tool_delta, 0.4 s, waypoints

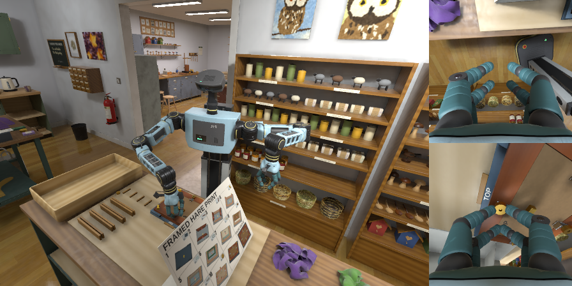R -151 725 732, 20 98 -3, 16 0 99, 13, tips 18 -14 130, 19 15 130, -19 5 127, -19 -5 127. L 276 575 793, 0 100 0, -82 0 58, 21, tips 18 19 131, 19 -19 131, -19 -19 131, -19 19 131. Base. Camera 787, 2 42 91, 100 -4 0

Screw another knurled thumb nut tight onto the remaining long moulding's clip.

R502491499513499563487t500523489i500465479m500478486r500522486 L500500500500500500499t500500500i500500500m500500500r500500500 B500500500
